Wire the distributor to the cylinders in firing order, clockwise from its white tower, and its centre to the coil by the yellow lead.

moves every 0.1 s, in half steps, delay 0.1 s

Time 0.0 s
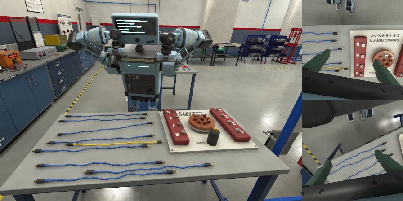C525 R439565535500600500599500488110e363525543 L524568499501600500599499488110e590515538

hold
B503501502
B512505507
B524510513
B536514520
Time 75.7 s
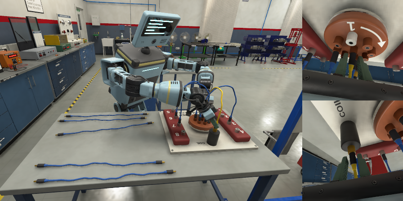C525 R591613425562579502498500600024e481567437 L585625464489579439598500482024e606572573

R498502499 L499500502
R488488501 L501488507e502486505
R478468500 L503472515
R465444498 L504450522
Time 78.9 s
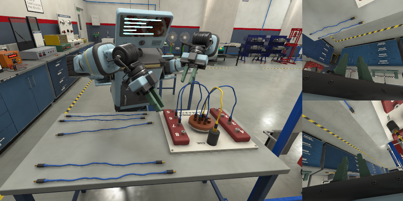C525 R507561371557579476539500592024e418541426 L535553411466579449583500444024e593538506

B518480429
B516482435
B514484443
B512487453
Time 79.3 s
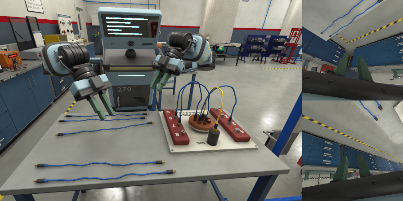C525 R465561357551579465557500582024e389541429 L501553390456579457569500428024e577538470

B509490464
B507493475
B504497487
hold
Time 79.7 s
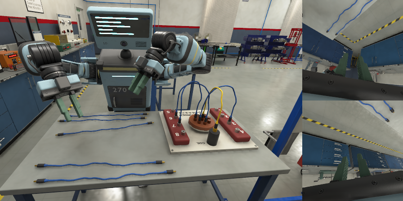C525 R445561353547579460565500576024e374541434 L484553383452579462562500422024e565538452

hold
hold
hold
hold
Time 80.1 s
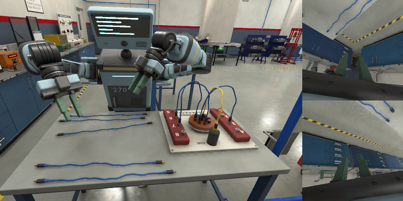C525 R445561354547579460565500576024e374541434 L485553383452579462562500422024e565538451

hold
hold
R497500501501498503516 L504502500501500498516
R479506502506494514500 L515508497506504485500
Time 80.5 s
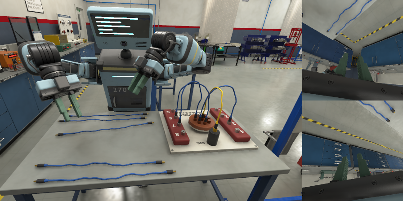C525 R445561353547579460565500576024e374541434 L484553383452579462562500422024e565538451

R456514507509488530500 L531516493512510472500
R435530509514482543500 L548532491517514459500
R418544511516478551500 L565550488519514449500
R408556513518476557500 L573564486521516446500
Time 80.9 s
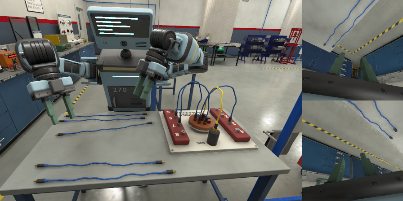C525 R436564355533589468558507581040e377539433 L491556382465589471557495418040e560536449

R402564515519476559500e518502496 L575574485522516444500e455498479
R402576515519476559500e512508495 L575588485522516444500e458508476
R403584513519476559500e505518494 L575596485522516444500e461520475
R409594511519476559500e504530488 L571608485522516444500e460532473
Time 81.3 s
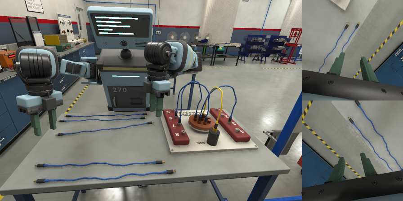C525 R413580358492599485534517592040e381540432 L509574378507599490541489409040e551537444

R417598509518476557500e504536488 L565614487522516444500e457540471
R427600507518476557500e510538489 L557618489521516446500e456548468
R438602506517476554500e516544486 L548618491519514449500
R455604504516478551500e532552483 L537620494519514451500
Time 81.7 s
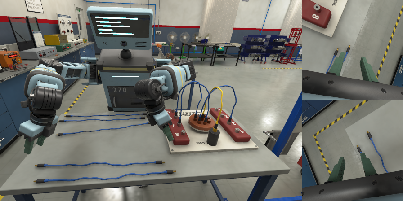C525 R396602359454588493510514599040e381547430 L522598375545589503525491404040e542545438

R467608503515480549500 L528624499520514452500
R481604502515480546500 L518620500518514456500
R489594499511482540500 L509610500515512463500
R496580500507488526500e535574493 L504592502508508475500
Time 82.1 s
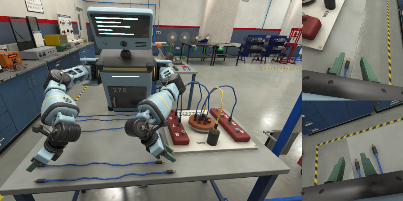C525 R390624359427568492492503600040e389561426 L528624375573568509514498401040e530562433

R499560502503496513500 L502570501504504488500
R499532502 L502536501
hold
R500500500 L500500500
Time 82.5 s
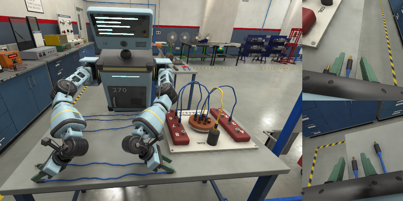C525 R389635359421561491489500599040e395573425 L528636375578561509511500401040e522575432

hold
hold
hold
R503520499500500500486 L499522502500500500486
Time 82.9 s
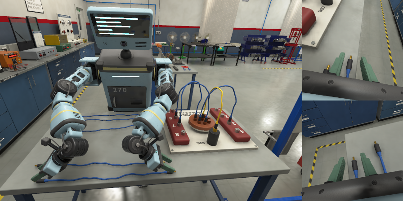C525 R389635359422561491489500599040e395573425 L528636375578562509511500401040e522575432

R504542497 L499542502500502500500
R503548499 L499546502
R501536498e509536505 L500534500
R500522500 L499522502
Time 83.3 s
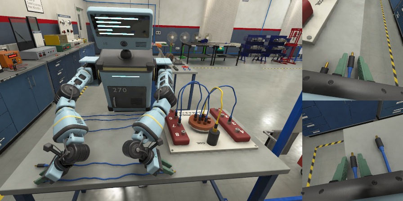C525 R390642359422561491489500599026e398578426 L528643375578562508510500401026e520579433

R499512502 L500510500
hold
hold
R500500500500500500474 L500500500500500500474
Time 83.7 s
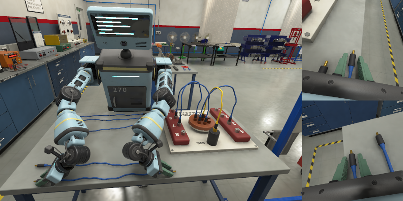C525 R390645359422562491489500599026e398582426 L528645375578562508510500401026e519582433

hold
hold
hold
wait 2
R501482498 L500476500
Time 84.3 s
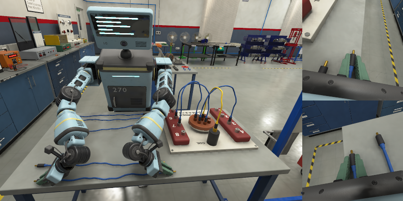C525 R390645359422562491489500599014e398582426 L528645375578562508510500401014e519582433

R501464498499500497500 L498450499499500502500e518452496
R503444499498504486500 L498422499494496512500
R505436503496508473500 L496406500490490524500
R509426505493512465500 L495388502485488533500
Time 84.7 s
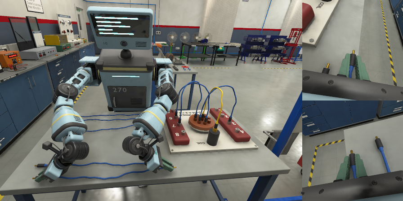C525 R390638359424565491490501599014e394576426 L528636375576564507511499401014e524573432

R517422506493512461500 L495382506483486536500e577406517
R530418511493512458500 L497380510482486540500
R541418517492514455500 L497380514482486543500
R554418521493514453500e455448517 L498380521482484543500
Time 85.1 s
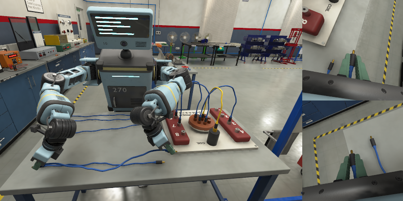C525 R393624360441581493498507600014e381563427 L527615376559580505520492402014e540553436

R565418527493514453500 L500380527482484544500
R580420532492514451500 L500382534480484548500e584448555
R589424537492516446500 L502386539479482550500e586462560
R598424542490516445500 L503390542479482550500e585474566
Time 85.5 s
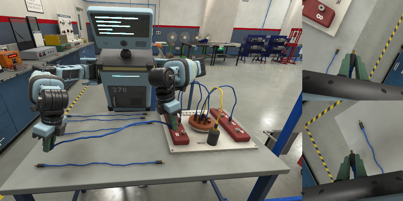C525 R405606365471595492511512599014e372553431 L526589381530595497534487407014e558541446

R605430545490516445500 L506398546479482550500e582486567
R611434546489516443500 L505406547478482552500e582498572
R614440545490516441500 L507416548475482552500e582510576
R609452545492516442500 L507432547478482552500
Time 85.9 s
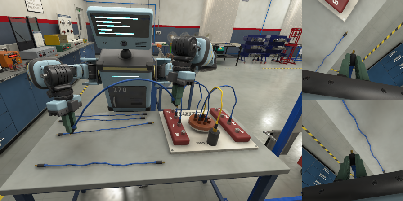C525 R430588376515598484529511595014e364550435 L527564392490598480553488416014e576537461

R602460542490516445500e472514510 L507442544479482550500
R583474532491514452500e478516507 L505462534482486543500
R562484523494510463500e481518506 L503476524485490533500
R532494512498504479500 L501490512493494519500
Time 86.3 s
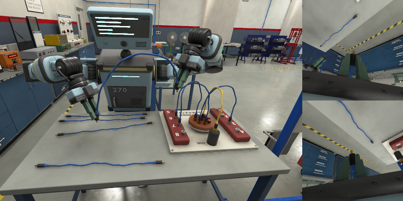C525 R451579385548584475543503590014e359553436 L528552401461584462566497425014e591543476

R510500503
hold
hold
hold
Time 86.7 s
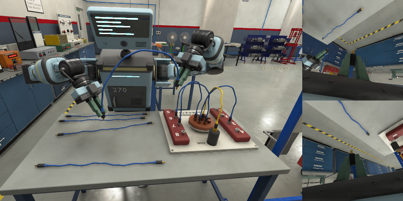C525 R454578387555579473544500590014e357554437 L528551403455579458568500427014e594545479

hold
R502502501
hold
hold
hold
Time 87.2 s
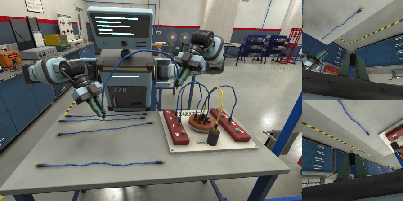C525 R455578387555579473544500590014e358554437 L528551403455579458568500427014e594545479

B499502502
B496506509
L502500501499500502500 B492512519
B488518529
B484524537
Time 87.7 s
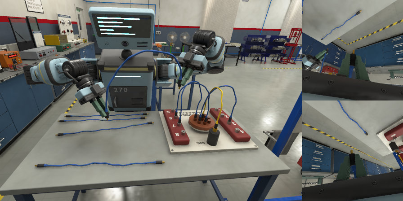C525 R460579388556579475542499591014e362554436 L533551406456579457570500429014e597545485

B480529544
B478532549
R501498503498500499500 B477533552
B477534553
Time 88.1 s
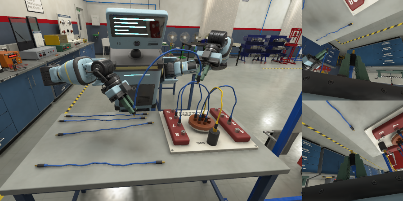C525 R485579397558579481532500595014e386554433 L555551422461579453577500437014e613546511

B477533552
B478531549
B481528544
B484524537
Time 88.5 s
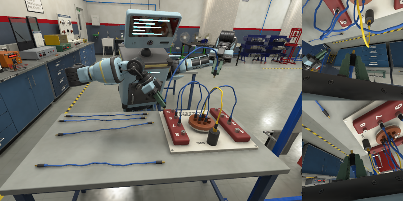C525 R519578414561579490517500599014e414554434 L584551450468579447586501449014e626546546

B488518528
L497500496 B492512519
L497500496501500498500 B496506509
hold
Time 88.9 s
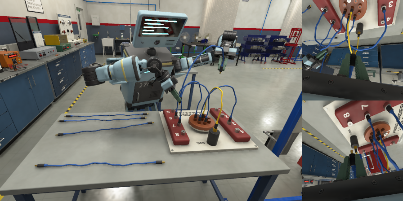C525 R539578428561579496507500600014e430554436 L600551471474578444591501459014e632546568

L497500496
hold
hold
hold
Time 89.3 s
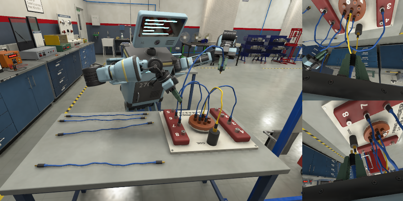C525 R540578429562579496506500600014e431555436 L601551472475579444591500459014e632545568

hold
hold
hold
R500518500 L500536500
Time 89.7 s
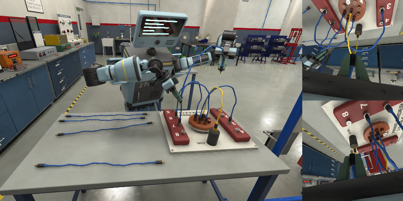C525 R540578429562579496506500600014e431555437 L601551472475579444591500459014e632545568

R502538501 L500574500
R505556503 L502608496
R508564502 L501622494e510544523
R508572502 L498632490500498500500e508540520
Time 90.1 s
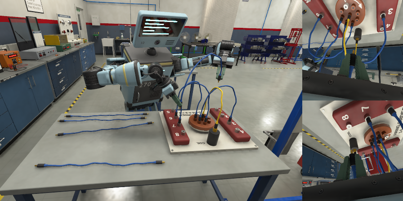C525 R541587429562579496506500600014e431558436 L601568472475579444591500459014e634552571

R512570502 L496632487e508536511
R517574502e511530497 L491634478
R522570500e521526498 L488626467
R525570499e523528499 L482614457
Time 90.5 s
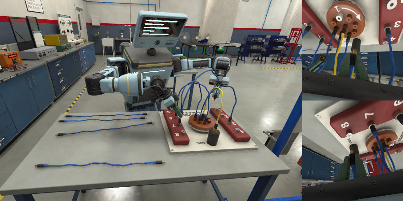C525 R544603429562579496506500600014e432565435 L600597468475579444592500460014e635560573

R527566500 L479602453
R525548499 L482574457
R519536498 L485552468
R509518500 L491524482
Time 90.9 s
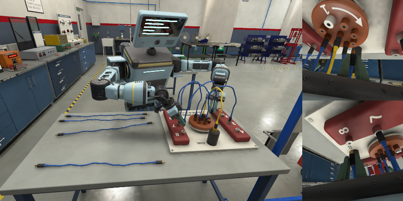C525 R550615429562579496506500600014e437571435 L596616459475579444591500460014e635565563

hold
hold
hold
hold
R501498498500498500500 L501498498
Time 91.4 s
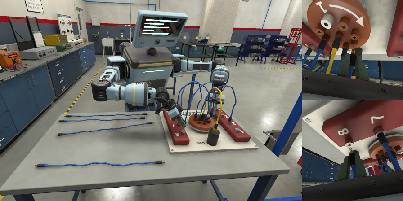C525 R550617429562579496506500600014e439572435 L595618457475579444592500460014e634566561

R499498497 L499498497
hold
hold
hold
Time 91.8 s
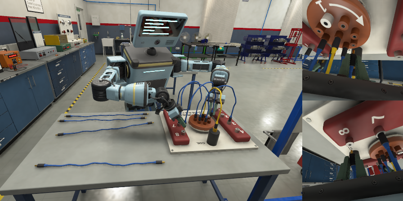C525 R550616429562579497505500600014e439572435 L595618457475579444592500460014e634566560

R498506499 L497506501
R496512498 L496512500
R498516499 L496516500
R500514500 L497512501
R500508500 L499508502
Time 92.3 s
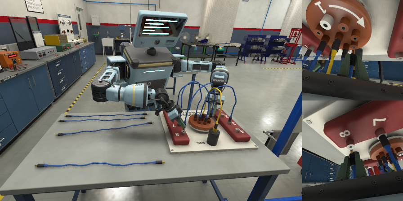C525 R550618428562579497505500600014e438573435 L594620457475579444592500460014e634567560

R500502500
hold
hold
R500504500 L501504498
R500508500 L501508498
